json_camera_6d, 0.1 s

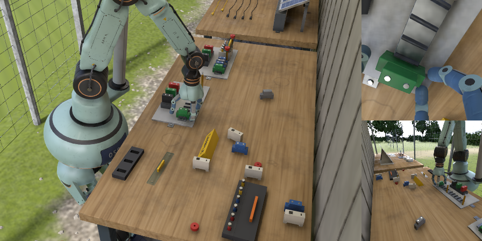R 38 -21 1531, -2 80 59, 94 21 -26, 59, tips 0 -77 147, 15 9 147, -15 9 147. Base. Camera 935, 0 -80 -60
{"arm": {"position": [0.038, -0.021, 1.531], "rotation": [0.337, -0.555, 0.761, 0.941, 0.214, -0.260], "gripper": 0.059, "thumb": [0.000, -0.077, 0.147], "index": [0.015, 0.009, 0.147], "middle": [-0.015, 0.009, 0.147]}, "base": [0.000, 0.000, 0.000]}

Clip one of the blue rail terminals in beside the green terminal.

{"arm": {"position": [0.039, -0.033, 1.522], "rotation": [0.336, -0.555, 0.761, 0.942, 0.214, -0.260], "gripper": 0.059, "thumb": [0.000, -0.078, 0.147], "index": [0.015, 0.009, 0.147], "middle": [-0.016, 0.009, 0.147]}, "base": [0.000, 0.000, 0.000]}
